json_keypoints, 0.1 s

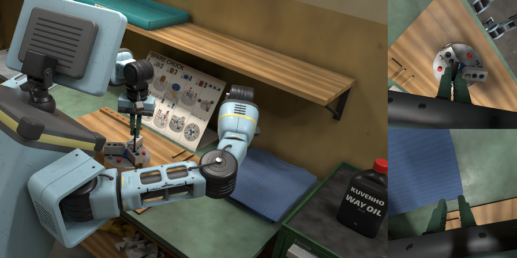R 601 -321 162, 0 -1 -100, -100 -1 0, 22. L 423 -54 190, -3 -2 -100, -63 78 0, 6. Base. Camera -377 -901 893, 69 52 -50, 65 -75 11
{"right": {"points": [601.0, -320.6, 281.9, 621.6, -321.1, 161.8, 579.7, -321.3, 162.0]}, "left": {"points": [426.6, -52.3, 309.5, 415.2, -44.3, 189.7, 431.2, -64.3, 189.5]}, "base": [0.0, 0.0, 0.000]}

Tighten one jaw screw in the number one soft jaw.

{"right": {"points": [600.9, -320.7, 282.1, 621.4, -321.3, 162.0, 579.6, -321.5, 162.2]}, "left": {"points": [425.9, -51.8, 310.0, 414.7, -51.8, 190.1, 433.3, -59.1, 190.0]}, "base": [-0.1, 0.1, 0.000]}
